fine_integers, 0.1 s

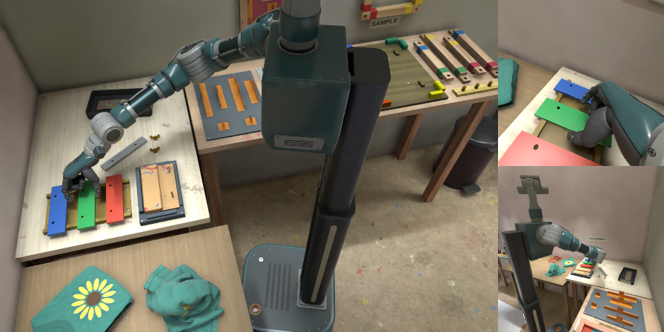R 638 76 53, -8 38 -92, 93 36 7, 39, tips 15 10 124, 15 84 125, 7 43 74, -10 40 66, -21 39 59. Base. Camera 60 687 1005, 9 -63 -77, -99 -12 -1
63814,7603,5336,-15840,-23448,-4035,3887,1491,967,12444,1476,8398,12539,666,4311,7405,-1000,4022,6604,-2098,3906,5937,0,0,0

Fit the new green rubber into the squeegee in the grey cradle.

63850,7589,3368,-15921,-23459,-4014,3943,1504,920,12444,1481,8389,12539,667,4312,7416,-1009,4028,6566,-2066,3909,5953,0,0,5
